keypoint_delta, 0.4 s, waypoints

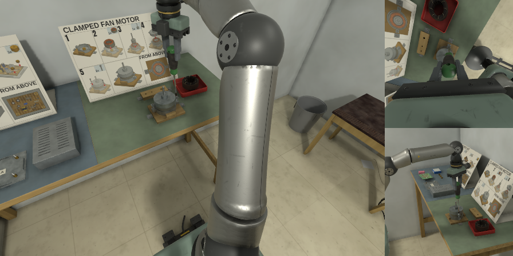R -67 305 613, 0 100 0, 84 0 -54, 31. Base. Camera 539, 0 74 67, 100 0 0

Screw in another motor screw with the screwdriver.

R500504500531500515468501487 B500500500
